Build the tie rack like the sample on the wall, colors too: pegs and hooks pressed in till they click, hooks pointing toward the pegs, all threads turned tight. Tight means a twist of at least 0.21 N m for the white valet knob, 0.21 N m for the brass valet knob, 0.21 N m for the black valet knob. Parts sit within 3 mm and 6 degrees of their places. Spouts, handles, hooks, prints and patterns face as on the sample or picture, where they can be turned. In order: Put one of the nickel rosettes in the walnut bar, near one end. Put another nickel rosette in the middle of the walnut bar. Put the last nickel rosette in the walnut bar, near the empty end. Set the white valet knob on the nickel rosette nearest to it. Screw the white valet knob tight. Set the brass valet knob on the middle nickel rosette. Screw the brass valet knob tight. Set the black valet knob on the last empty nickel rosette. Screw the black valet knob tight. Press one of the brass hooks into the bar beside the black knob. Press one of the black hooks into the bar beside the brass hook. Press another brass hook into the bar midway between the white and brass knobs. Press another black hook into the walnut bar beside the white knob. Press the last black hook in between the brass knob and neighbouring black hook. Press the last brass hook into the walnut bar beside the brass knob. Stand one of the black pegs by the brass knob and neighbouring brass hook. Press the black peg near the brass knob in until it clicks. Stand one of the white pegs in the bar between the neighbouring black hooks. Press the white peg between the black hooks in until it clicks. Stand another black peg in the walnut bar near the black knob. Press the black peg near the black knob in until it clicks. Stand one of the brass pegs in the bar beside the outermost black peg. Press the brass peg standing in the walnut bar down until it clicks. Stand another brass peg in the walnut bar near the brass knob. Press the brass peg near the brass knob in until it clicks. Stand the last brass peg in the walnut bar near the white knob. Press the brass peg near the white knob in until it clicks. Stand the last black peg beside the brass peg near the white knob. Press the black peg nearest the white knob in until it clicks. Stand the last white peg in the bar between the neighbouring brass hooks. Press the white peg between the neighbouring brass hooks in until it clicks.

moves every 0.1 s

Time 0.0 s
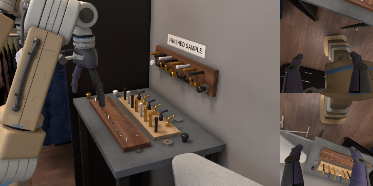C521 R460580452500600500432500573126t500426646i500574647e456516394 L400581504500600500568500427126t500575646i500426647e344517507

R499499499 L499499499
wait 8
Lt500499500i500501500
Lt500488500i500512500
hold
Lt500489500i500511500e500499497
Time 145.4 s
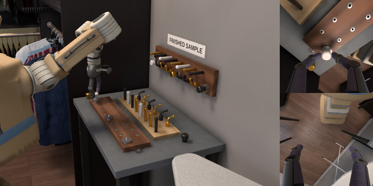C521 R408580382500600500559500581126t500426646i500574647e351516375 L446626573500600500479500402027t500522646i500479646e465541525

L499499499500456499500t500505500i500495500
L499499500500447500500i500495500
L499499500500447500500i500497500
L499498500500446500500i500499500
L499498499500447500500
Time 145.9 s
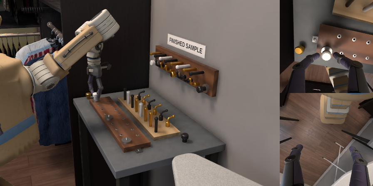C521 R408580382500600500559500581126t500426646i500574647e351516375 L446626573500600500569500428036t500526646i500474647e464538525

L499498499500446500500e494493498
L498498500500446500500
L498499500500446500500
L499499500500447500500
L499498500500447500500
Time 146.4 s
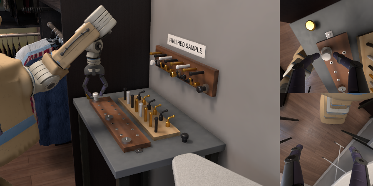C521 R408580382500600500559500581126t500426646i500574647e351517375 L446626573500600500598500519036t500526646i500474647e461535524

L499498499500447500500
L498499499500447500500
L498499500500447501500
L499498500500447501500e494493498
L499498500500447500500
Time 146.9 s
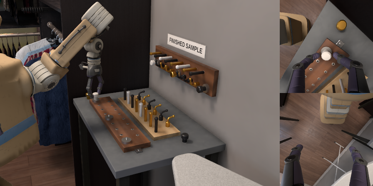C521 R408580382500600500559500581126t500426646i500574647e351516375 L446626573500600500536500593036t500526646i500474647e458532524

L498498499500447500500
L499499499500448500500
L499499500500447500500
L499498500500446500500
L499498500500446500500
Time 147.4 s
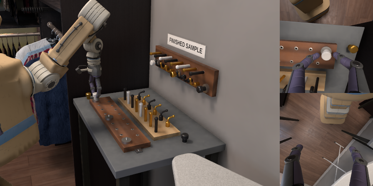C521 R408580382500600500559500581126t500426646i500574647e351516375 L446626573500600500441500581036t500526646i500474647e455529524

L499499500500446500500
L498499500500447500500e503502500
L498498500500446500500t500496500i500505500
L499498500500446500500
L499499500500450500500t500496500i500505500
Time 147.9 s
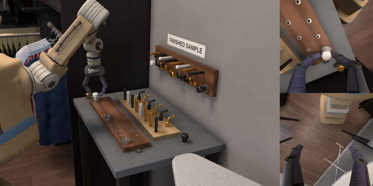C521 R408580382500600500559500581126t500426646i500574647e351516375 L446626573500600500400500495029t500523646i500478647e454529524

L498499499500471500500t500496500i500505500
L498498500500492500500t500496500i500505500
L499498500500507500500t500496500i500501500
L499499500500516500500t500493498i500511496
L499499500500531500500t500477489i500535482
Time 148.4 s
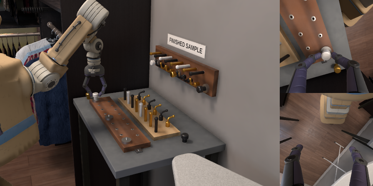C521 R408580382500600500559500581126t500426646i500574647e351516375 L446626573500600500400500495023t500520646i500480647e454528524

L499498500500545500500t500464478i500551463
L499498500500552499500t500460473i500554456
L498498500500553499500t500460473
L499497500500552500500
L499497500500552500500t500461474i500554456
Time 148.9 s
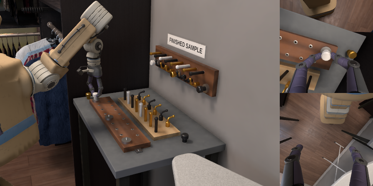C521 R408580382500600500559500581126t500426646i500574647e351516375 L446627573500600500439500579019t500518645i500482646e457531524

L499497499500553500500
L499497499500553500500e503503499
L499497499500553500500
L499497499500552499500
L499497499500553499500
